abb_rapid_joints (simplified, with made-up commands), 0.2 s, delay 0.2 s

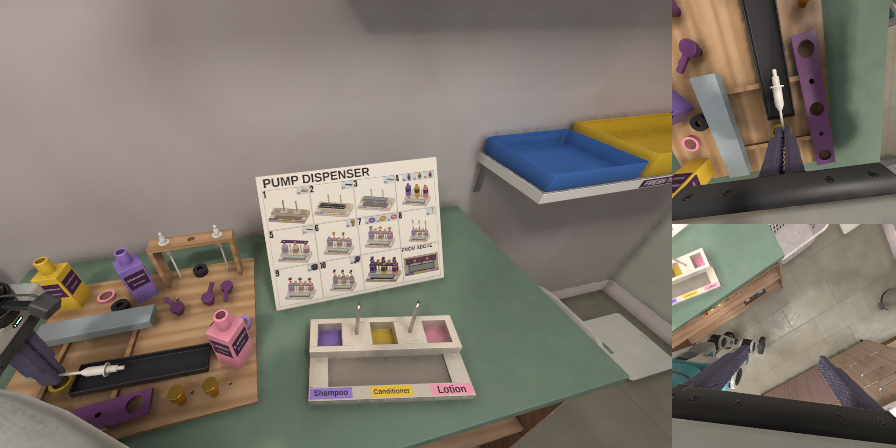R joints 17 116 10 112 -55 104 -155, 297 -412 387, 0 0 -100, 0 -100 0, 128. L joints 101 130 -113 117 72 -82 -63, 141 582 67, -5 7 -100, -80 -60 -1, 3. Torso joints 398. Base. Head 26 38. Camera 147 38 580, 71 34 -62, 44 -90 0
T_ROB_R: MoveAbsJ [16.9,116.1,9.8,112.0,-55.2,104.0,-155.2], v10, fine, tool0;
T_ROB_R: g_MoveTo 128.0;
T_ROB_L: MoveAbsJ [101.0,130.4,-113.1,117.2,72.1,-82.4,-62.7], v10, fine, tool0;
T_ROB_L: g_MoveTo 3.4;
Set_torso [397.9];
Set_base [0.0,0.0,0.0];
Set_head [25.9,38.0];

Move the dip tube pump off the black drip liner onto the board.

T_ROB_R: MoveAbsJ [16.8,116.2,10.0,111.9,-55.1,104.1,-155.3], v10, fine, tool0;
T_ROB_L: MoveAbsJ [105.8,119.6,-116.7,115.8,75.2,-83.1,-51.7], v300, fine, tool0;
T_ROB_L: g_MoveTo 0.2;
Set_torso [396.9];
Set_base [0.0,-0.1,0.0];
